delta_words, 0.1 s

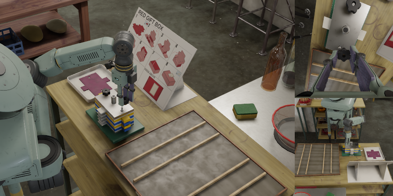R -58 967 1133, 1 100 1, 60 -1 80, 31. Base. Camera 1126, 2 65 76, 100 -3 0

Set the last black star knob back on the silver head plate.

R left 11 down 2 near 8 ccw 8 close 6
